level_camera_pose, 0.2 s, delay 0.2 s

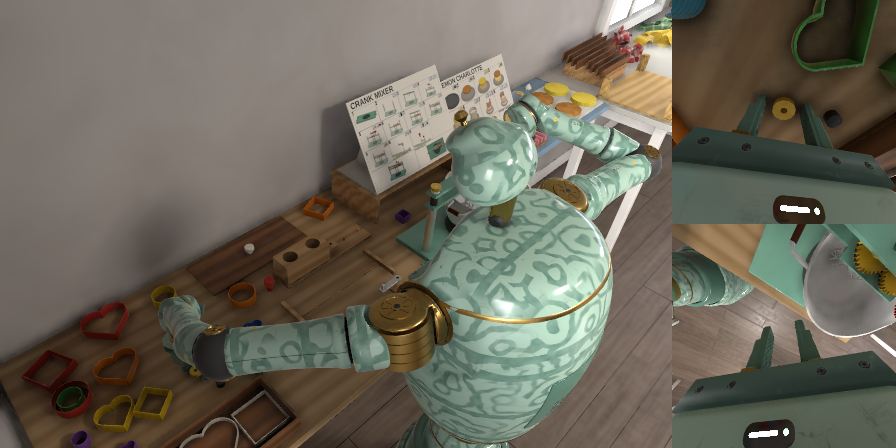R 459 824 1136, -1 100 -1, 5 1 100, 31. L -343 1109 751, 0 100 -1, 92 -1 -38, 48. Base. Camera 1943, 0 65 76, 100 0 0
R615706534499600499505501600031 L414777438500600499592499462048 B500500500

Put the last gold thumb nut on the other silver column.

L414777438499600499592500462008
